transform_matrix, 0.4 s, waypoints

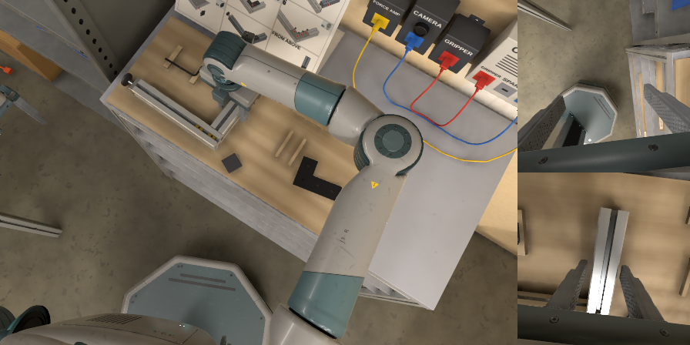R 628 -71 888, 0 -1 -100, -45 -90 1, 54. L 422 332 1040, 0 0 -100, 91 -42 0, 128. Base. Camera 240 -182 1867, 24 2 -97, 15 -99 1
right matrix: 0.895 -0.446 -0.002 0.628 -0.446 -0.895 -0.006 -0.071 0.000 0.006 -1.000 0.888; gripper: 0.054
left matrix: 0.425 0.905 -0.004 0.422 0.905 -0.425 0.000 0.332 -0.002 -0.003 -1.000 1.040; gripper: 0.128
base: 0.000 0.000 0.000

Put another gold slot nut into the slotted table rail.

right matrix: 0.891 -0.454 -0.001 0.626 -0.454 -0.891 -0.006 -0.077 0.001 0.006 -1.000 0.921
left matrix: 0.425 0.905 -0.003 0.422 0.905 -0.425 0.000 0.332 -0.001 -0.003 -1.000 1.040
